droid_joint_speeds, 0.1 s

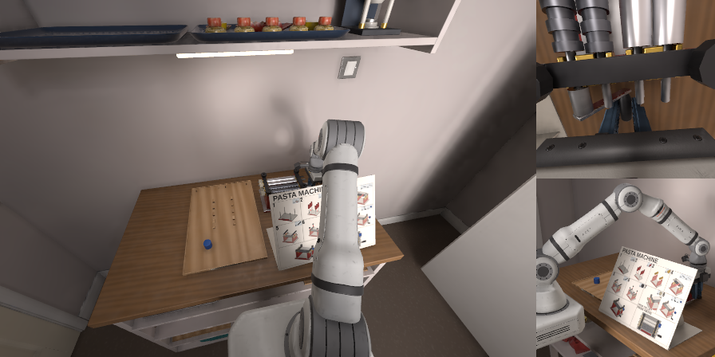R joints 19 51 82 2 48 -111, 658 -206 917, 1 2 -100, 100 1 1, 18. Torso joints 569. Base. Camera 6 135 1608, 73 -14 -67, -18 -98 0

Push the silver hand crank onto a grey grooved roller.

[0.02, -0.06, 0.24, 0.00, -0.17, -0.03, 0.86, 0.000, 0.000, 0.000, 0.00]
